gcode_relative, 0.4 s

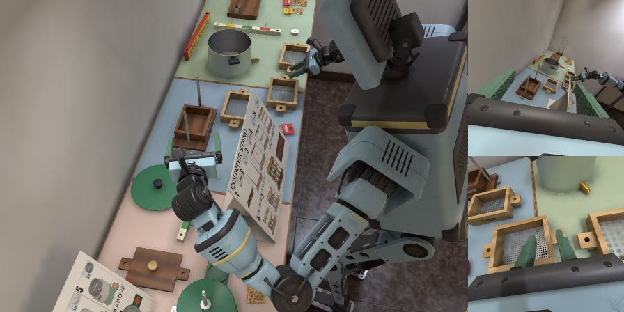R 497 -389 79, 75 24 -61, 31 -95 0, 36. L 504 342 394, 50 -85 -13, -85 -51 8, 110. Base. Camera 77 925 1220, 29 -55 -78, -89 -46 -1

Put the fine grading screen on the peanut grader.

T1 G91 G1 X1.8 Y0.9 Z-32.0 A0.2 B-0.4 C0.0 S36.5
